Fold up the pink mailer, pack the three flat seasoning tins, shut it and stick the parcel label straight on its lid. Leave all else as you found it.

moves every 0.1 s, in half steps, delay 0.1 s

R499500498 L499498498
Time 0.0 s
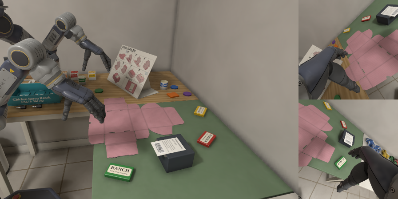C527 R449585377500600500599500514096t515488623i521606624m504606625r487607622l472604602e370588379 L437574468500600500401500486096t515512623i521394624m504394625r487393622l472396602e361568504

hold
R503498503500496498500
R510494509500492498500e511500498
R517492516501486496500e520500495
R523490524499480494500e522500493
R530488530498476491500e529500491
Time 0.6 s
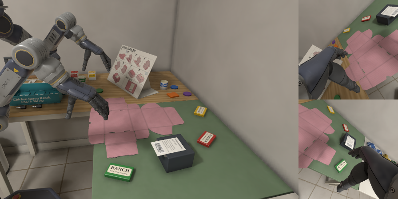C527 R452584380502600500598498522096t515488623i521606624m504606625r487607622l472604602e373588378 L437574468500600500401500486096t515512623i521394624m504394625r487393622l472396602e361568504

R535486533498472489500e534498488
R537486536498466489500e539498483
R538488538498462489500e543498477
R540492537497462489500e546498470
R541494535495460488500e548498464
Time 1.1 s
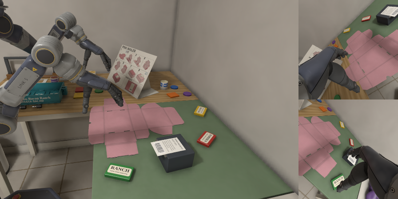C527 R462581391511599499586491550096t515488623i521606624m504606625r487607622l472604602e382588374 L437574468500600500401500486096t515512623i521394624m504394625r487393622l472396602e361568504

R540500530492458490500e549498460
R537508524492458492500e548498454
R533518516493458494500e544498447
R529528507493460496500e541496442
R526536496492462498500e536496437
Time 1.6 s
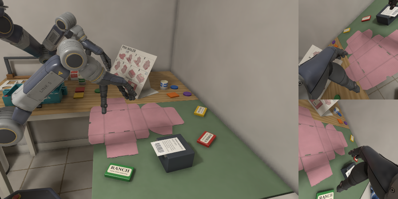C527 R473583398519598497559491580096t515488623i521606624m504606625r487607622l472604602e395587363 L437574468500600500401500486096t515512623i521394624m504394625r487393622l472396602e361568504

R524544485494466501500e533496434
R519552474495470505500e527496432
R515558465496474507500e521494431
R509562457498476510500e515494432
R504562450500482510500e510494434
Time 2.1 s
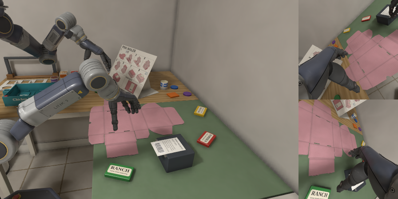C527 R479597392516599496533498594096t515488623i521606624m504606625r487607622l472604602e404586345 L437574468500600500401500486096t515512623i521394624m504394625r487393622l472396602e361568504

R501560447502486511500e505494439
R497556444502490511500e501492445
R495554445502492511500e500492451
R494548449502494511500e498492456
R493540455502498509500e499494463
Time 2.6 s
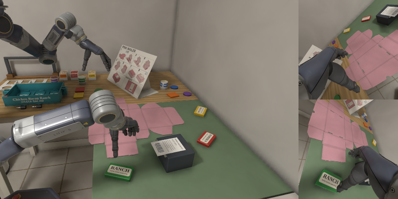C527 R479614378506600498522500598096t515488623i521606624m504606625r487607622l472604602e404584329 L437574468500600500401500486096t515512623i521394624m504394625r487393622l472396602e361568504

R491532461502500507500e497496470
R491524469502500507500e497496479
R495514480e501496488
R496506491e501498494
R497502497
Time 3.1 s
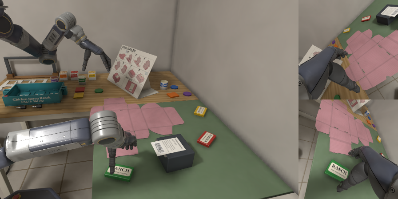C527 R477621370500600500522500598096t515488623i521606624m504606625r487607622l472604602e403583321 L437574468500600500401500486096t515512623i521394624m504394625r487393622l472396602e361568504

hold
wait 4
R496496499
hold
hold
hold
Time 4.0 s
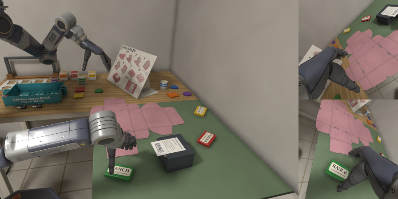C527 R477621369500600500521500598096t515488623i521606624m504606625r487607622l472604602e403583321 L437574468500600500401500486096t515512623i521394624m504394625r487393622l472396602e361568504

R498520500t500505501i500495501m500495500r500495500l500497502
R498540500
R496544499t500505501i500493501m500495500r500495500l500497502
R498538500500500500500t500506500i500495500m500495500r500495500l500496502
R498532500t500506500i500495500m500495500r500495500
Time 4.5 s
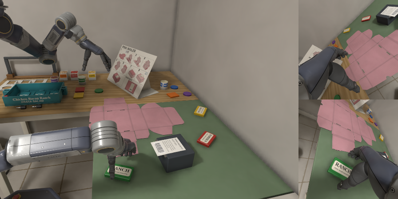C527 R477630369500600500522500598088t515495624i521597626m504600625r488600622l472600605e401585322 L437574468500600500401500486096t515512623i521394624m504394625r487393622l472396602e361568504

R496528499t500505500i500496500m500495500r500495500l500497501
R498524500t500505500i500495500m500495500r500495500
R498520500t500506500i500496500m500495500r500495500
R498512500t500505500i500496500m500495500r500495500l501493503
Rt500505500i500496500m500495500r500495500l501485503
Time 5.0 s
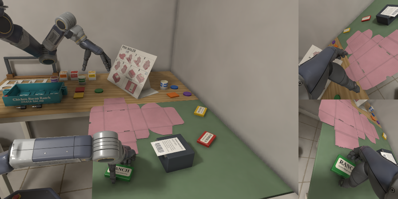C527 R476636369500600500521500598073t515503624i521591625m504592625r488592622l472597606e401586323 L437574468500600500401500486096t515512623i521394624m504394625r487393622l472396602e361568504

Rt500505500i500496500m500495500r500495500l500487503
R499498498t500505500i500496500m500495500r500495500
Rt500505500i500495500m500495500r500495500l500495500
Rt500504500i500495500m500495500r500495500
Rt500504500i500495500m500495500r500495500l500496500
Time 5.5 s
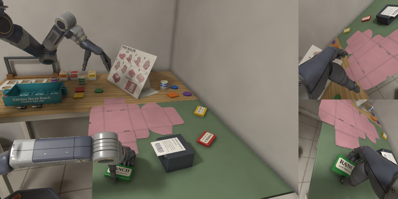C527 R477636369500600500522500598058t515511624i521584625m504584625r488584622l472580609e400586323 L437574468500600500401500486096t515512623i521394624m504394625r487393622l472396602e361568504

Rt500504500i500495500m500495500r500495500l500495500
Rt499500500i501500500m499500500r500495500l500499500
Rt500507500i500498500m500499500r500499500l500502500
Rt500515498i500495499m500498499r500499500
Rt501519498i499491499m500496499r500497500
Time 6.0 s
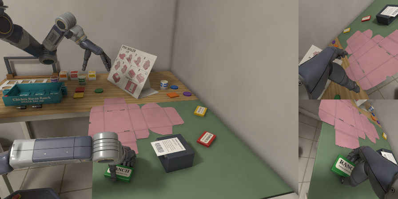C527 R477636369500600500522500598055t516511625i521581626m504581625r488581622l472578609e400586323 L437574468500600500401500486096t515512623i521394624m504394625r487393622l472396602e361568504

Rm500495499
Rt500517498i500489499m500493499r500496499l500499500
hold
Rt499518498
R498490500m501495499
R498478500
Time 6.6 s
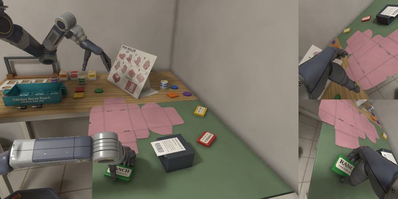C527 R477636369500600500522500598053t516512625i521580625m504580625r487580621l472578609e400586323 L437574468500600500401500486096t515512623i521394624m504394625r487393622l472396602e361568504

R498466500
R498462500
R498474500
hold
hold
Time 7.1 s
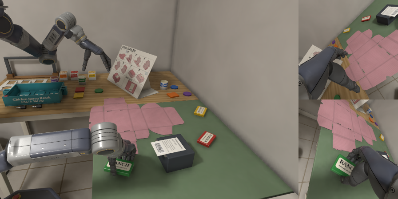C527 R477629369500600500522500598053t516512625i521580625m504581625r487580621l472578609e401585323 L437574468500600500401500486096t515512623i521394624m504394625r487393622l472396602e361568504

hold
R510500478500524500500
R521500456500550500500
R524498446500560500500
R524498446500560500500
R525500447500560500500
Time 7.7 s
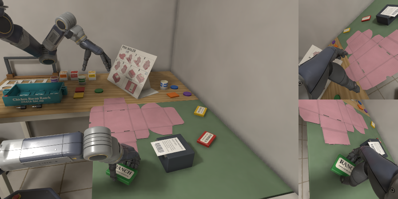C527 R480629362500600500549500587053t516512625i521580625m504581625r487580621l472578609e396588322 L437574468500600500401500486096t515512623i521394624m504394625r487393622l472396602e361568504

R525502448500560500500
R522510454500554500500e484508500
R518518461500544498500
R510526476498526500500
R502530492498510500500
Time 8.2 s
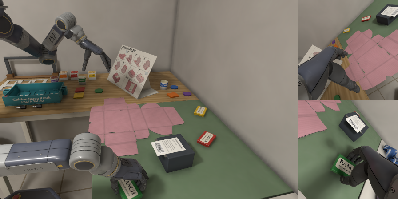C527 R487632349499600501586500551053t516512625i521580625m504581625r487580621l472578609e390591322 L437574468500600500401500486096t515512623i521394624m504394625r487393622l472396602e361568504

R498520500
hold
R498498500
hold
Rt499514498i500493499m500496499r501498500
Rt500505500i500498500m500499500r500499500
R498496500t500499500i500501500m500501500r500501500l500501500
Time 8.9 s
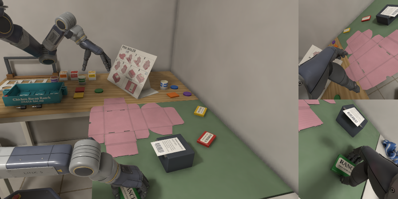C527 R488636348500600500588500547053t516512625i521580625m504581625r487580621l472578609e390591323 L437574468500600500401500486096t515512623i521394624m504394625r487393622l472396602e361568504

Rt500498500i500502500m500502500r500502500l500503500
R498494500t500497500i500503500m500503500r500504500l500504500
Rt500496500i500504500m500504500r500505500l500505500
R498488501t500489500i500511500m500511500r500511500l500512499
R498454510500502500500t500489500i500512500m500512500r500512500l501513497
